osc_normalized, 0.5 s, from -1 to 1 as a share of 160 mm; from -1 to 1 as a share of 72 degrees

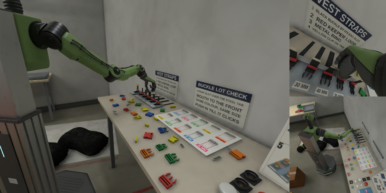R 583 -581 97, 2 -6 -100, 47 -88 6, 21, tips 15 29 124, 24 64 125, 6 64 125, -10 40 66. Base. Camera -596 -699 439, 94 13 -32, 14 -99 1

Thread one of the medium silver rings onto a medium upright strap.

[0.000, 0.003, 0.002, 0.000, 0.000, 0.000, -0.17, 0.003, -0.223, 0.001, -0.035, 0.229, 0.002, -0.004, -0.147, -0.241, 0.000, 0.000, 0.000, 0.000, 0.000, 0.000]
